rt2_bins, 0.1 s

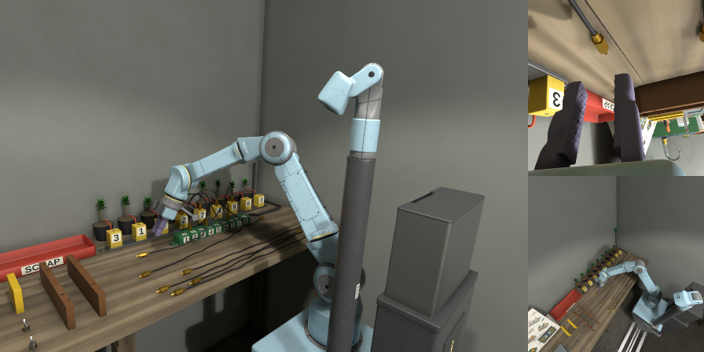R 560 285 84, 7 45 -89, -99 17 1, 24. Base. Camera -342 725 510, 68 -69 -23, -70 -71 5

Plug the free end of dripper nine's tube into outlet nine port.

0 130 132 118 129 128 129 169 128 128 128
